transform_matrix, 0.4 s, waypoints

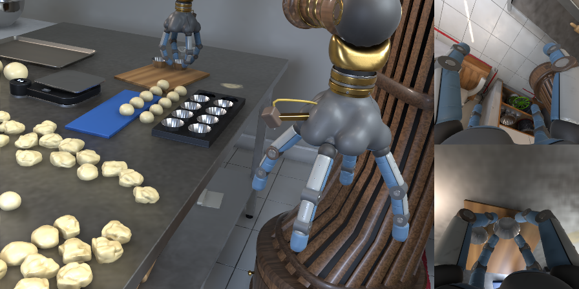R 516 -510 45, 0 0 -100, -21 98 0, 60, tips 0 -40 179, 39 0 179, 0 40 179, -40 0 179. L 533 676 166, 0 0 -100, 71 -71 0, 195, tips 0 110 179, 110 0 179, 0 -110 179, -110 0 179. Base. Camera 887 1231 543, -27 -86 -42, -96 26 9
right matrix: -0.977 -0.212 -0.002 0.516 -0.212 0.977 0.001 -0.510 0.002 0.001 -1.000 0.045; gripper: 0.060; thumb: 0.000 -0.040 0.179; index: 0.039 0.000 0.179; middle: 0.000 0.040 0.179; ring: -0.040 0.000 0.179
left matrix: 0.707 0.707 -0.004 0.533 0.707 -0.707 0.002 0.676 -0.001 -0.004 -1.000 0.166; gripper: 0.195; thumb: 0.000 0.110 0.179; index: 0.110 0.000 0.179; middle: 0.000 -0.110 0.179; ring: -0.110 0.000 0.179
base: 0.000 0.000 0.000

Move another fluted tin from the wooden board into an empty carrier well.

right matrix: -0.977 -0.212 -0.002 0.515 -0.212 0.977 0.001 -0.510 0.002 0.001 -1.000 0.047; gripper: 0.041; thumb: 0.000 -0.034 0.177; index: 0.031 0.000 0.176; middle: 0.000 0.032 0.176; ring: -0.031 0.000 0.177
left matrix: 0.707 0.707 -0.004 0.533 0.707 -0.707 0.001 0.676 -0.002 -0.004 -1.000 0.166
